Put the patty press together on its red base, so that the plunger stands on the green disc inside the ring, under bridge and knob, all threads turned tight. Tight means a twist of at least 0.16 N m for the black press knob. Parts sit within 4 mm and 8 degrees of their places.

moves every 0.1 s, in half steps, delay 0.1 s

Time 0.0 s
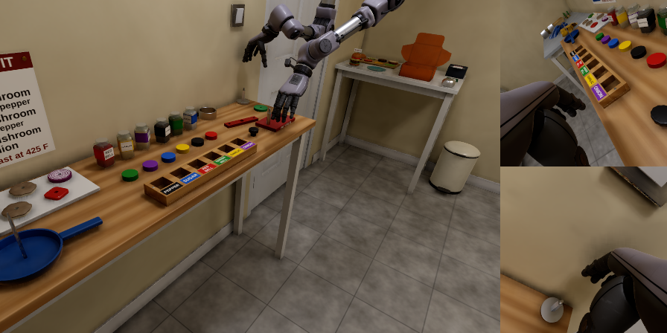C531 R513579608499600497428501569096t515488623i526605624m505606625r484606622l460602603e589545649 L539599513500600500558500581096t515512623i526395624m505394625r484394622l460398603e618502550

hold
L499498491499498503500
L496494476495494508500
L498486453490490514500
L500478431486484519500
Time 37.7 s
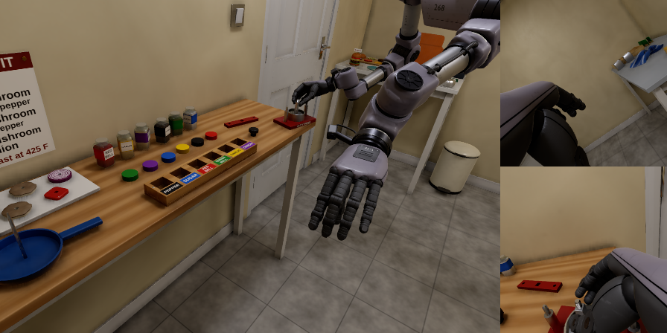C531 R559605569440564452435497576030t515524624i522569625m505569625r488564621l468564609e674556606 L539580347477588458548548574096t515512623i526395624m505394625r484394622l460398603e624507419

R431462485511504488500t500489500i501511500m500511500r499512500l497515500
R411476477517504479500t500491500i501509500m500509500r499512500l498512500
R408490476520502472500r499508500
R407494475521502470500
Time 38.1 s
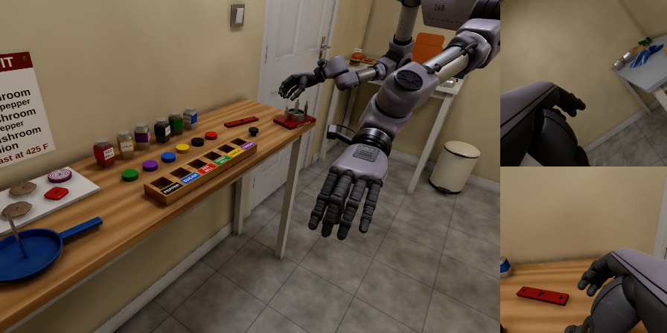C531 R542600565449577461436497577053t515513624i524580625m505580625r486580622l465581610e658566595 L539580346477588457548548573096t515512623i526395624m505394625r484394622l460398603e624507419

R405494476522504471500
R407496475522504471500
R406498477522504471500
R406498477522504471500
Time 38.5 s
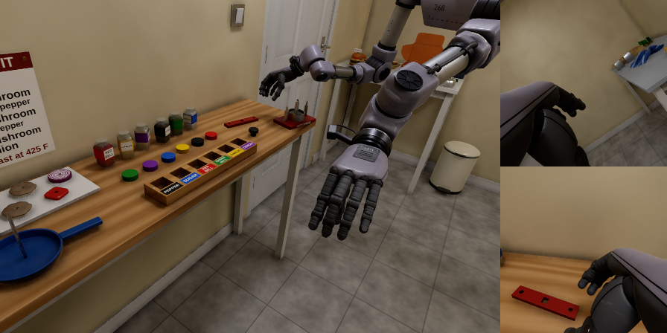C531 R523600560467591475438499578054t515512624i524581625m505581625r486581622l465582609e631571578 L539580347477588457548548573096t515512623i526395624m505394625r484394622l460398603e624507419

R406502477522504471500
R414520478520504472500
R426540482521502474500
R451562487521502474500
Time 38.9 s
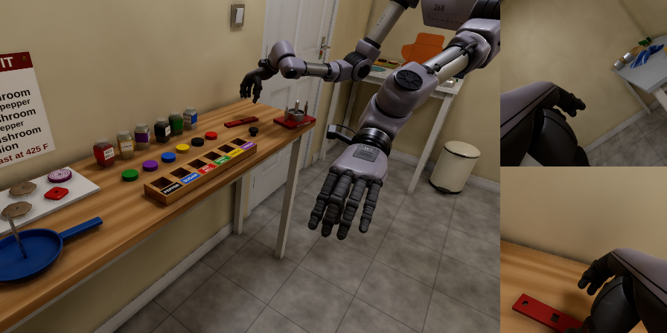C531 R505605556488599491439500580054t515512624i524581625m505581625r486581622l465582609e605564561 L539580347477588457548548573096t515512623i526395624m505394625r484394622l460398603e624507419

R473576491518504476500
R490568495512502485500
R499548498
R501528502
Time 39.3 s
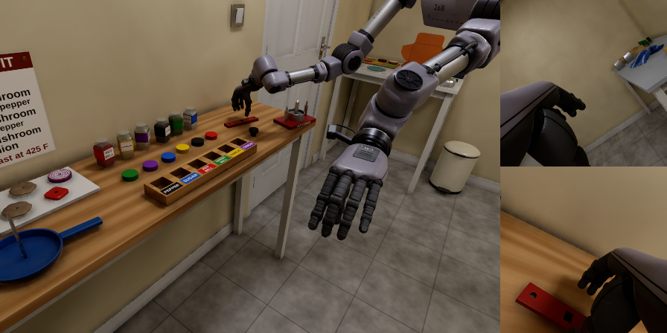C531 R501618555500600500440500580054t515512624i524581625m505581625r486581622l465582609e595557553 L539580347477588457548548573096t515512623i526395624m505394625r484394622l460398603e624507419

hold
hold
hold
R501518502t500503500i500498500m500499500r500498500l500499500
R503532501t500507500i499495500m500495500r500495500l501495500
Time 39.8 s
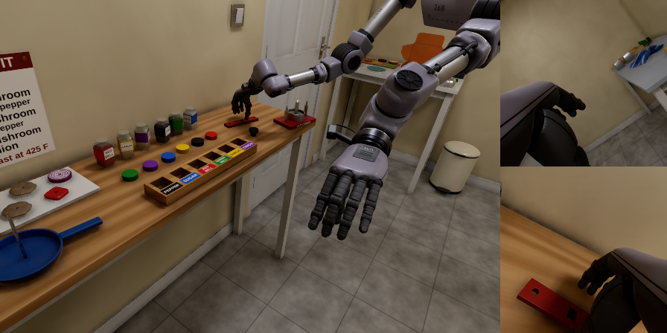C531 R501620555499600500440500580054t515512624i524581625m505581625r486581622l465582609e595557553 L539580347477588458548548574096t515512623i526395624m505394625r484394622l460398603e624507419

R502534499t500510500i499492500m500492500r501492500l502492500
R500526500t500511500i499490500m500490500r501490500l502491500
R500512500t500510500i499489500m500489500r501489500l502490500
R500504500t500509500i499489500m500489500r501489500l502490500
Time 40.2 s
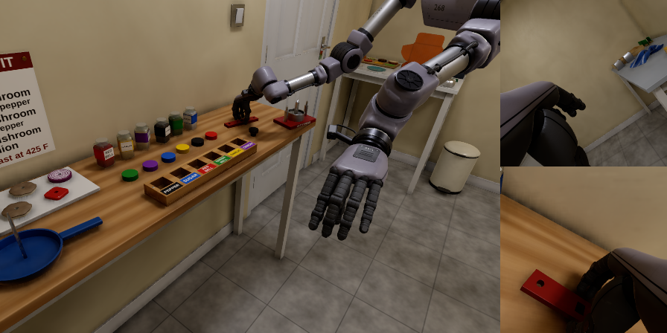C531 R502626555500600500440500580033t515523624i523571625m505571625r487571622l467572610e594556552 L539580347477588458548548574096t515512623i526395624m505394625r484394622l460398603e624507419

Rt500499500i499489500m500489500r501489500l502490500
Rt500502499i500500499m500501499r500499500l501496500
Rt501513497i500498498m500501499r500498499
Rt502522495i500496498m500501499
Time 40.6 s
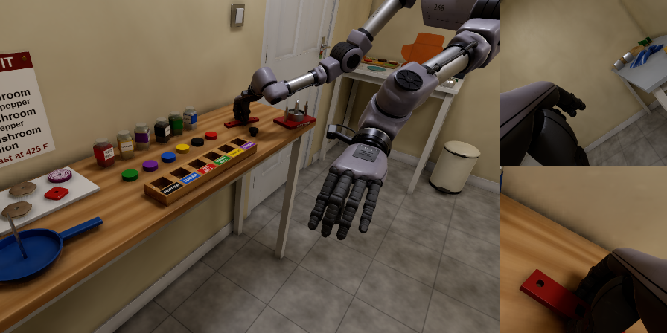C531 R502626555499600500440500580028t515522624i522565625m505565625r488565622l469563610e594556552 L539580347477588458548548574096t515512623i526395624m505394625r484394622l460398603e624507419

Rt501521494i499493498m500496498
Rt501520494i499490497m500494498l500499500
Ri499489497m500493498l500498500
hold
hold
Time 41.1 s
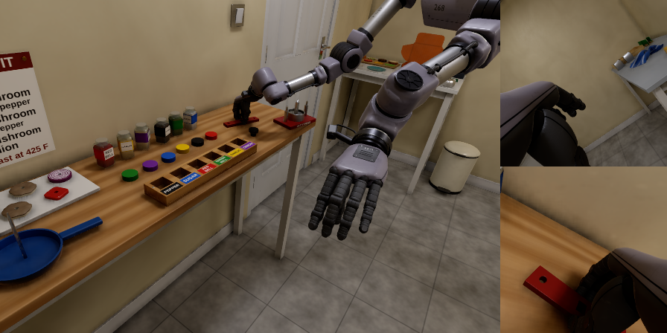C531 R502626555499600500440499580025t516527624i522566625m505566625r488566622l469562610e594556552 L539580347477588458548548574096t515512623i526395624m505394625r484394622l460398603e624507419

R500486500m500494498
R500464500
R500434500
R504412502500498500500
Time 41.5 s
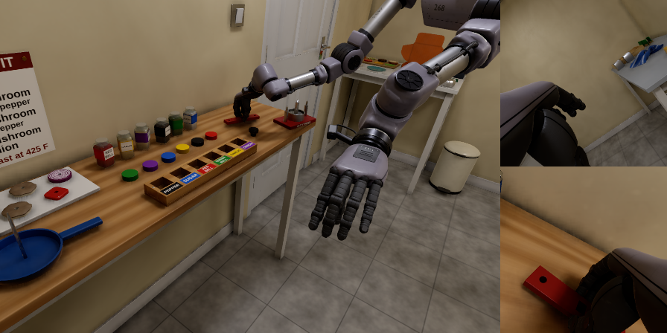C531 R502619555499600500440499580025t516526624i522566625m505566625r488566622l469561610e596558554 L539580347477588458548548574096t515512623i526395624m505394625r484394622l460398603e624507419

R526406507
R553412511501496497500
R579444515501496497500
R597468520501496497500
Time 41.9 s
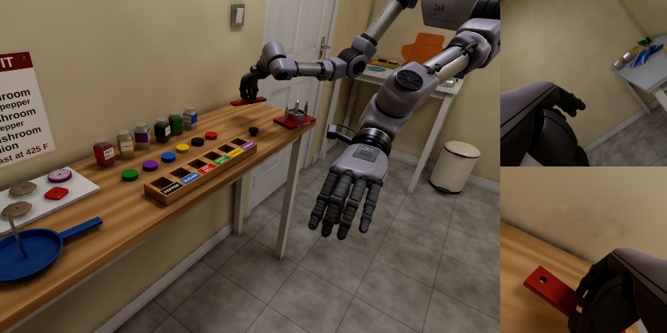C531 R512601557500600500438500579025t516527624i522566625m505566625r488566622l469561610e606564560 L539580347477588458548548574096t515512623i526395624m505394625r484394622l460398603e624507419

R608484523499496498500
R609488524500496500500
R609490524502496499500t500519495
R609490524501496497500
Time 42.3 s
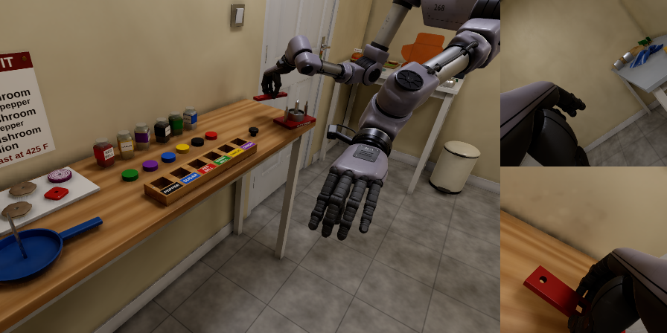C531 R536598563500600500436499577025t515526624i522566625m505566625r488566622l469561610e627571568 L539580347477588458548548574096t515512623i526395624m505394625r484394622l460398603e624507419

R604492523499496498500
R600494521499496498500
R578502516
R549508509
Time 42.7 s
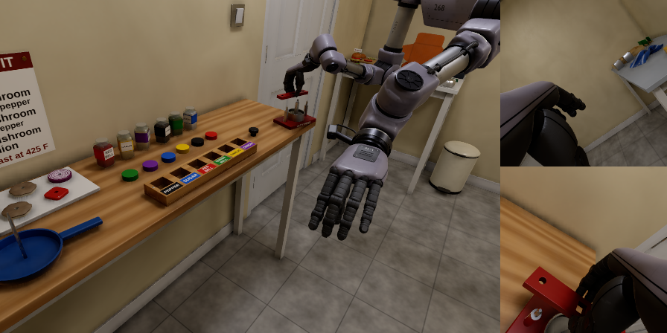C531 R556597567500600500434500575025t515526624i522566625m505566625r488566622l469561610e647572573 L539580347477588458548548574096t515512623i526395624m505394625r484394622l460398603e624507419

R520506506
R507502503
hold
hold
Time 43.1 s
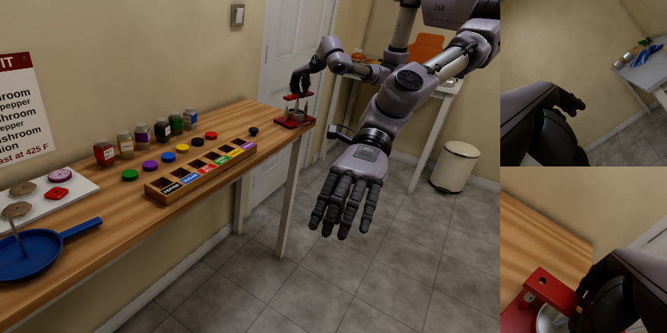C531 R559598568501600500434501575025t515526624i522566625m505566625r488566622l469561610e650572574 L539580347477588458548548574096t515512623i526395624m505394625r484394622l460398603e624507419

R497506499502498499500
R496512498
R499516498
R500520500
